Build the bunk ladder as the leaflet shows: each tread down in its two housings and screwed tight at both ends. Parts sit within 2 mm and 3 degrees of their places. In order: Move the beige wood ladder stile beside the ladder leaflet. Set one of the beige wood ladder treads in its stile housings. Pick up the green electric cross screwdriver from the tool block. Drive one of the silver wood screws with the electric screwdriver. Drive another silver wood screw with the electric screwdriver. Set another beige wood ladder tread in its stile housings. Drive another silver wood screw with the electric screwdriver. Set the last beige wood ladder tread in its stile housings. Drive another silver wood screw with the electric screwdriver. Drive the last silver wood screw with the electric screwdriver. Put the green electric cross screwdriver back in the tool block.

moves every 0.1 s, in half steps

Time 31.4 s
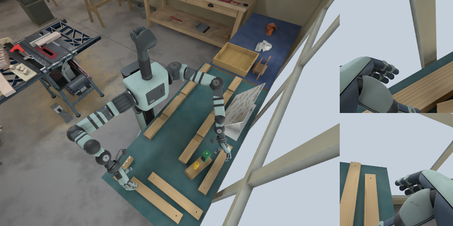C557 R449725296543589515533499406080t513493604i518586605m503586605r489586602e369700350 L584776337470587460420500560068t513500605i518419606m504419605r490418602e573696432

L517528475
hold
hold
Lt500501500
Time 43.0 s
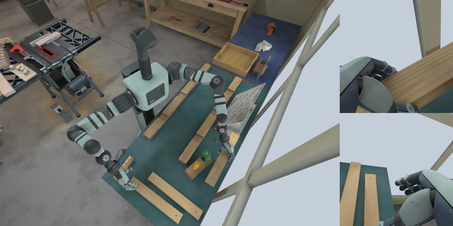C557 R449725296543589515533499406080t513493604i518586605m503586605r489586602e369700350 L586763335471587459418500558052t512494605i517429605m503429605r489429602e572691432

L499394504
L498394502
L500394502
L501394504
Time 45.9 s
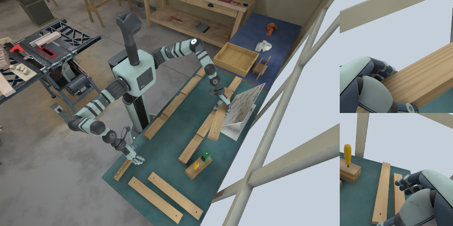C557 R454724330539589523552499414080t513493604i518586605m503586605r489586602e365700365 L579718397481587454408501540052t512494605i517429605m503429605r489429602e540666492

B464502527
B479501516
hold
hold
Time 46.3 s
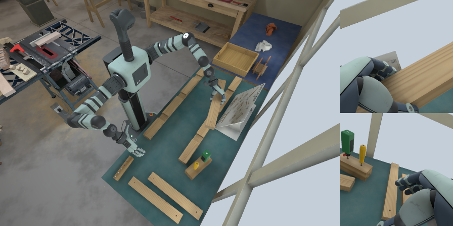C557 R454724339538589525556499417080t513493604i518586605m503586605r489586602e364699369 L575717412484587453406501535052t512494605i517429605m503429605r489429602e531666504

hold
hold
Lt501464492i500521497
hold
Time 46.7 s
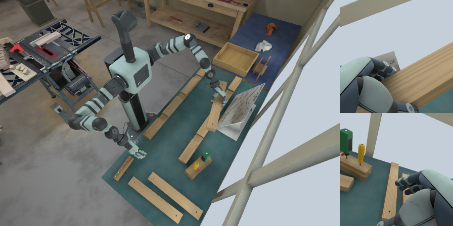C557 R455725337538589526556500417080t513493604i518586605m503586605r489586602e363700369 L576719410483587454406500535052t512494605i517429605m503429605r489429602e532666505

hold
hold
hold
L511498549500484500500
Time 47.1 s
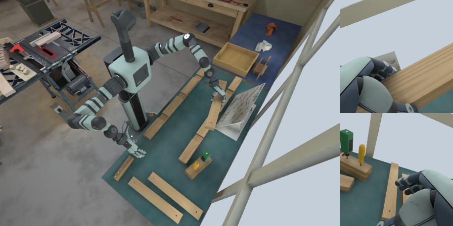C557 R455725337538589525556500417080t513493604i518586605m503586605r489586602e363700369 L576718410483587453406500535052t511494605i517429605m503429605r489428602e531666504

L516494597500468498500
L520490624500460498500
L519492620500460498500
L521496616502460498500
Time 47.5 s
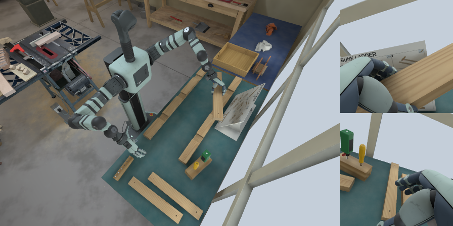C557 R455724338538589525556499417080t513493604i518586605m503586605r489586602e363700369 L580718432497587450400502509052t511494605i517430605m503429605r489428602e531663520

L522500608502462498500t503464492
L522500610502462498500
R498498502 L522500612502462498500e494508553
L521502616502460498500e495512549
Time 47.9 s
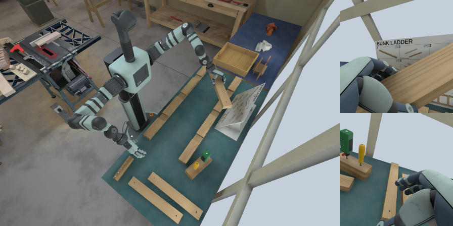C557 R455725337538589526556500417080t513493604i518586605m503586605r489586602e363700369 L586718455512587452402503482052t511494605i517430605m503429605r489428602e529663533

L521504616502460498500
L521508614502460498500
L522512612502460498500
L522516610500460498500t504464492r500504500e488504532
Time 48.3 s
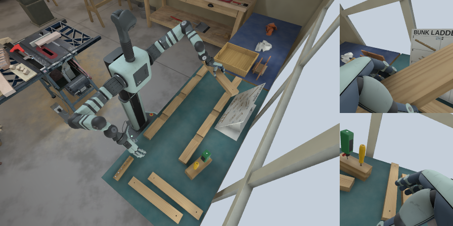C557 R455724338538589525556499417080t513493604i518586605m503586605r489586602e363700369 L590720476525587458410505457052t511494605i517430605m503429605r489428602e528666543

L520518610500462500500e486496526
L520516610502462498500e485492522
L520516610502462498500e486490514
L519522604502464498500
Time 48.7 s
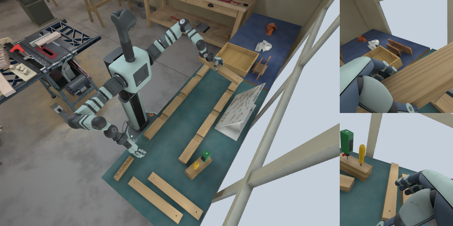C557 R455724338538589525556499417080t513493604i518586605m503586605r489586602e363700369 L595725499536587466425505434052t512494605i517429605m503429605r489428602e524665549

L517532590502468498500e499504506
L512554569502474498500e507508495
L506574544500484500500e517518490
L501594520500492500500e524534486
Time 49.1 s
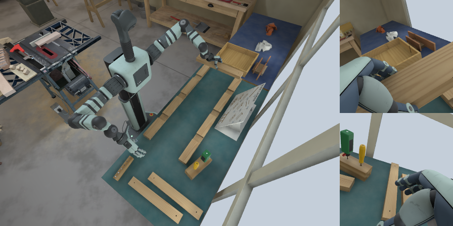C557 R455724338538589525556499417080t513493604i518586605m503586605r489586602e363700369 L599737517543587476442506419052t512494605i517429605m503429605r489428602e525668549

L499606506
L496614501
L496612501
L496612501
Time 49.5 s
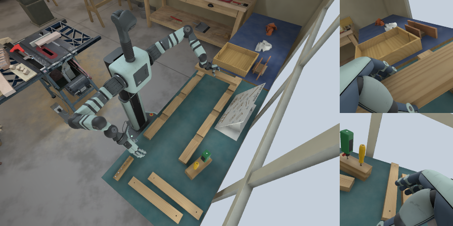C557 R455724338538589525556499417080t513493604i518586605m503586605r489586602e363700369 L600760518544587477443507418052t512494605i517429605m503429605r489428602e532677544

L496610501
L496596501
L496576501
L496540501
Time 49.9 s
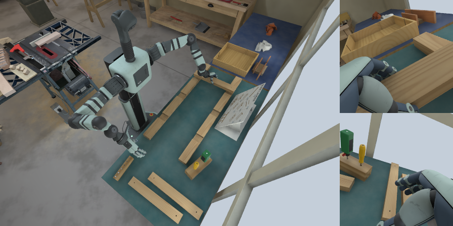C557 R455724338538589525556499417080t513493604i518586605m503586605r489586602e363700369 L600781518544587477443507418052t512494605i517429605m503429605r489428602e537687536

L496512501
hold
hold
hold
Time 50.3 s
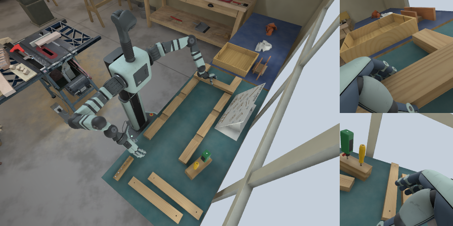C557 R455724338538589525556499417080t513493604i518586605m503586605r489586602e363700369 L599783518544587477443507418052t512494605i517429605m503429605r489428602e537689535

hold
L498496500
L498494498
hold
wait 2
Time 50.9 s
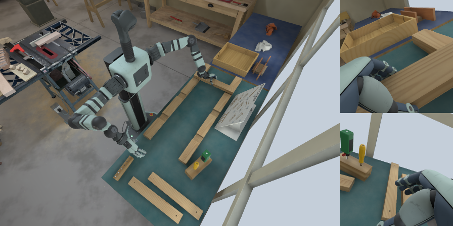C557 R455724338538589525556499417080t513493604i518586605m503586605r489586602e363700369 L599783517544587477443507418052t512494605i517429605m503429605r489428602e538689535

L497502505500502502500
L495508509500504502500
L495510509
L494508503
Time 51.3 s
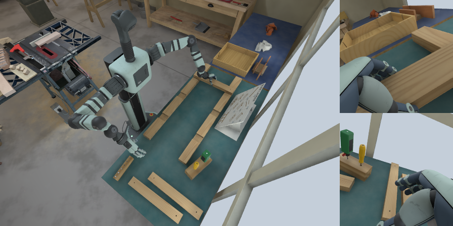C557 R455724338538589525556499417080t513493604i518586605m503586605r489586602e363700369 L599785519543587476441507419052t512494605i517429605m503429605r489428602e537689536

L495504497
L495502495498500500500
L496502499496500501500
L496506501496500503500
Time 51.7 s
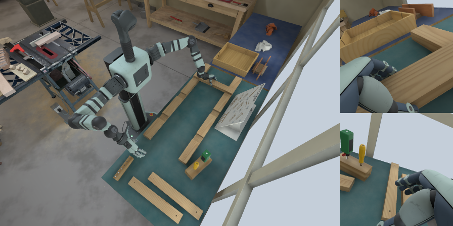C557 R455724338538589525556499417080t513493604i518586605m503586605r489586602e363700369 L599786518542587475441505419052t512494605i517429606m503429605r489428602e538690535

L498510502493500505500
L500512502491500505500
L498506502495500505500
L498500502498500502500
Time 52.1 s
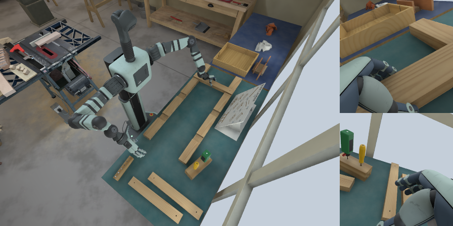C557 R455724338538589525556499417080t513493604i518586605m503586605r489586602e363700369 L599789518539587471441500419052t512494605i517429606m503429605r489428602e537691537

hold
hold
L496498503
L496500503498500498500
L496502503
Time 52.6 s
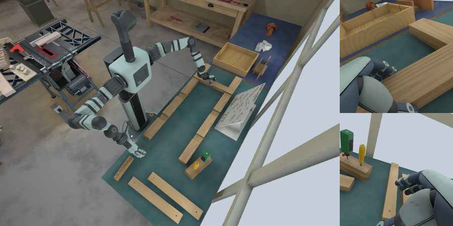C557 R455724338538589525556499417080t513493604i518586605m503586605r489586602e363700369 L599789518540587470441499419052t512494605i517429606m503429605r489428602e537691537

L496502503
hold
L498498500
hold
Lt502464491
Lt501472495i500516498m500509499r500503500
Lt500490500i500505500m500503500r500501500
Lt500501500i500499500m500499500r500499500
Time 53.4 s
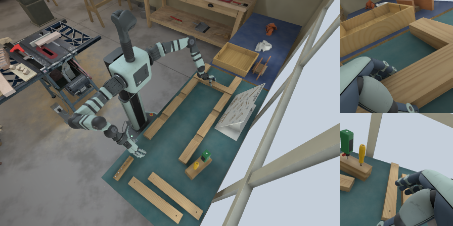C557 R455724338538589525556499417080t513493604i518586605m503586605r489586602e363700369 L599790518540587470441499419053t512494605i517429605m503428606r489428602e537692537

hold
Li500499500m500499500r500499500
L498500500t501500500m500499500r500499500
Lt500502500i500497500m500497500r500497500
Lt500507500i500493500m500494500r500494500
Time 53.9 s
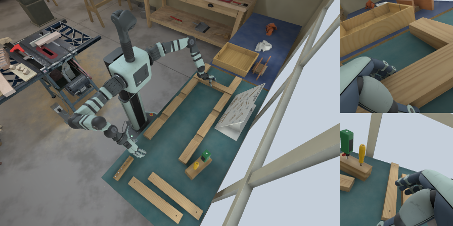C557 R455724338538589525556499417080t513493604i518586605m503586605r489586602e363700369 L599790518540587470441499419059t512497605i517425606m503425606r489425602e537692537

Lt500508500i500490500m500491500r500491500
Lt500508500i500490500m500490500r500490500
Li500495500m500494500
L498498502t500501500i500499500m500498500r500498500
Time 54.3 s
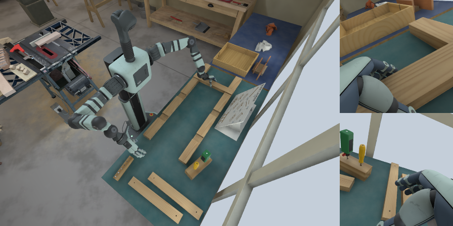C557 R455724338538589525556499417080t513493604i518586605m503586605r489586602e363700369 L599790518540587470441499419079t512506604i518414605m503415606r489415603e537692537

Li500502500
Li500501500
hold
hold
L498462502
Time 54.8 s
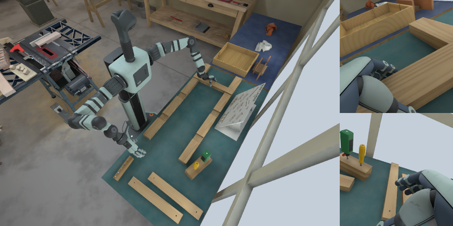C557 R455724338538589525556499417080t513493604i518586605m503586605r489586602e363700369 L599790518540587470441499419077t512505605i517416605m503415606r489415603e537692537

L498426502
L498404502
L498400502502500500500e475454538
L500396502
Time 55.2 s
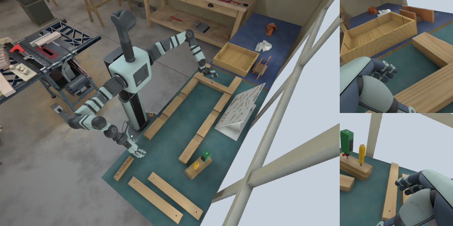C557 R455724338538589525556499417080t513493604i518586605m503586605r489586602e363700369 L599775518540587470441499419077t512505605i517416605m503415606r489415603e533682545

L500394502
L500394502
L500396500
L502410500504504501500
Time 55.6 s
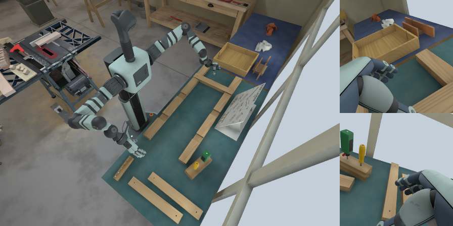C557 R455724338538589525556499417080t513493604i518586605m503586605r489586602e364700369 L599750518540587470441499419077t512505605i517416605m503415606r489415603e527673551

L506424497508508503500
L509444495515514506500
L513462490519520507500
L514476488522524509500
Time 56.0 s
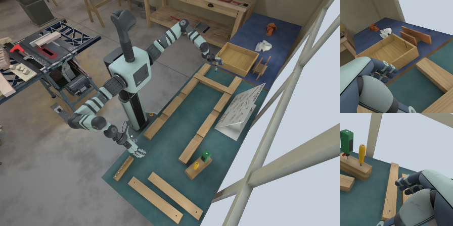C557 R455724338538589525556499417080t513493604i518586605m503586605r489586602e364700369 L600738517534591475433504426077t512505605i517416605m503415606r489415603e525667549

L516482488524524511500
L516486488524524511500
L516486486524526511500
L514488486524526511500
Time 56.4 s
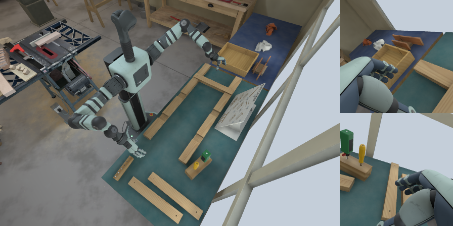C557 R455724338538589525556499417080t513493604i518586605m503586605r489586602e364700369 L604735514523596486420510440077t512505605i517416605m503415606r489415603e526663542

L514488486523526509500
L514488488523526509500e510496468
L514488488522524509500
L509490493513514506500
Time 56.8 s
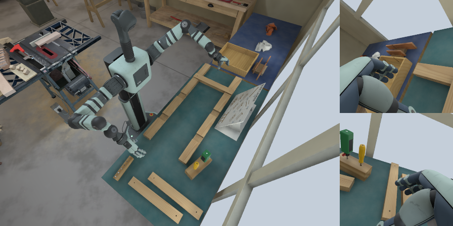C557 R455724338538589525556499417080t513493604i518586605m503586605r489586602e363700369 L607733512515599498411513456077t512505605i517416605m503415606r489415603e527661536

hold
hold
hold
hold
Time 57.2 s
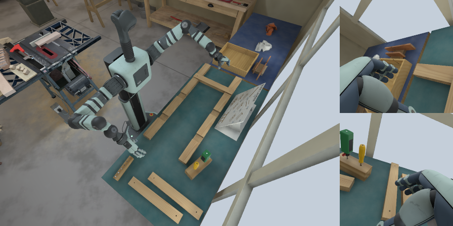C557 R455724338538589525556499417080t513493604i518586605m503586605r489586602e363700369 L607732511513599501409513460077t512505605i517416605m503415606r489415603e527661535

hold
L499500504
hold
hold
hold
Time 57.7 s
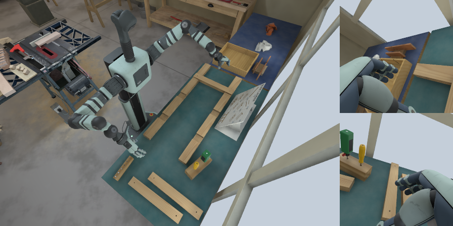C557 R455724338538589525556499417080t513493604i518586605m503586605r489586602e363700369 L608732511513599501409513460077t512505605i517416605m503415606r489415603e527661535

B500499497
B501497490
B503494478
B504490466
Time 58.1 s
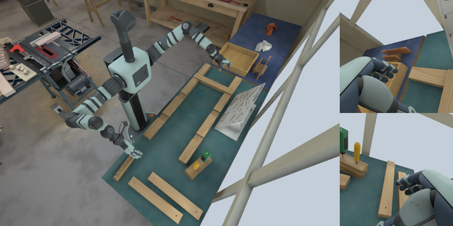C557 R448724335539589523553499415080t513493604i518586605m503586605r489586602e360700369 L608733502513599500408513464077t512505605i517416605m503415606r489415603e528661531

B505486455
B506483446
B507481437
B508479429
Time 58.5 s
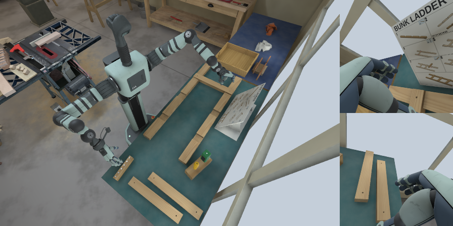C557 R421724325542589517538500407080t513493604i518586605m503586605r489586602e341700373 L606733463513599498403513480077t512505605i517416605m503415606r489415603e532661507

B508477425
B508476421
B508475419
B508476419
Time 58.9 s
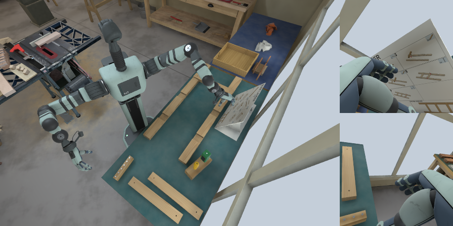C557 R380724319545589507515500401080t513493604i518586605m503586605r489586602e314700385 L593733410513599495401513503077t512505605i517416605m503415606r489415603e531661471

B508477423
B507477425
B507479430
B507482439
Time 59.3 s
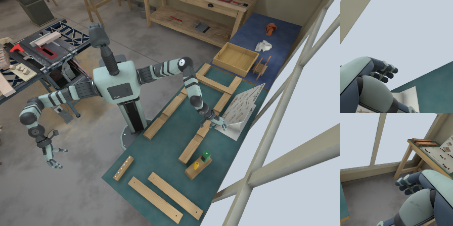C557 R342724322546589497494500400080t513493604i518586605m503586605r489586602e291700401 L569732366512599493404513524077t512505605i517416605m503415606r489415603e522661438

B506484448
L505502503 B505487457
B503491468
B502494480
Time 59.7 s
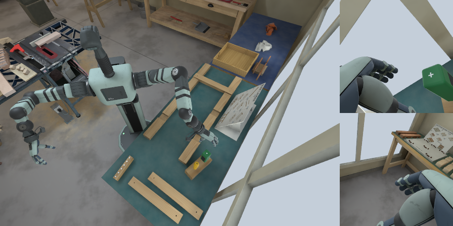C557 R324725327545589492483500401080t513493604i518586605m503586605r489586602e280700413 L554732346511599492407513534077t512505605i517416605m503415606r489415603e513661419

hold
hold
hold
hold
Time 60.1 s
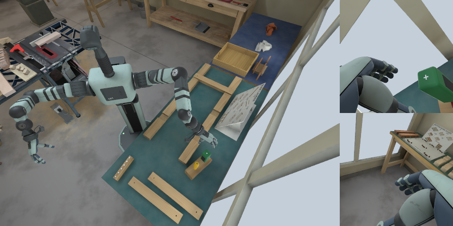C557 R322724328545589491482499402080t513493604i518586605m503586605r489586602e279700414 L553733344510599491407513535077t512505605i517416605m503415606r489415603e512661417

hold
hold
hold
hold
hold
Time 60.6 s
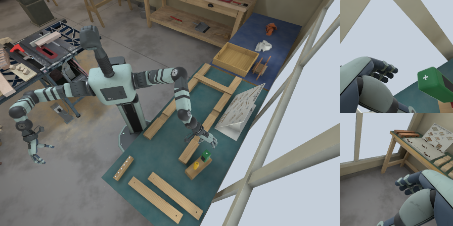C557 R322724328545589491482500402080t513493604i518586605m503586605r489586602e279700414 L552732344510599491407513536077t512505605i517416605m503415606r489415603e512661417

L501500494510510497500t500499500i500501500
L500500484519520493500t500497501
L497502480523524491500t500492502i500504501m500501500
L497502480523524491500t500501500i500499500m500499500
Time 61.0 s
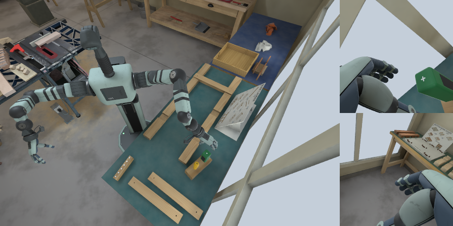C557 R322724328545589491482499402080t513493604i518586605m503586605r489586602e279700414 L552733341514599501413512547073t512503605i517417606m503416606r489415603e509661413

L499500482523524491500t500497501i500502501m500501500
L499500482521524491500t500491501i500505501m500502500
L499502482521526491500t501482501i500511501m500505500
L499502482523526491500t501481500i500511501m500505500
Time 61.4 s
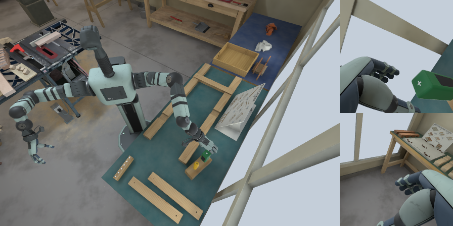C557 R322724328545589491482499402080t513493604i518586605m503586605r489586602e279700414 L552733338521597512422509562065t512497606i517421607m503417606r489415603e505661406

L497502482523524491500t501489499i500506500
L497504482521522493500t500518497i500490498m500497499
L498518486519520493500t499522498
L501532492513516494500
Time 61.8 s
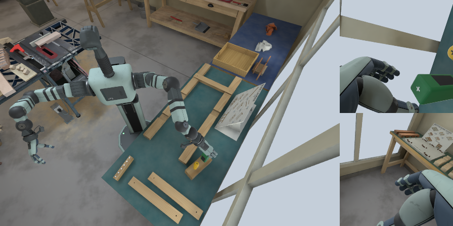C557 R322724328545589491482499402080t513493604i518586605m503586605r489586602e279700414 L552735333531592524435501576065t513497605i517420606m503418605r489415603e501663400

L501526496508508497500
hold
L501500504500500500500i500499500
hold
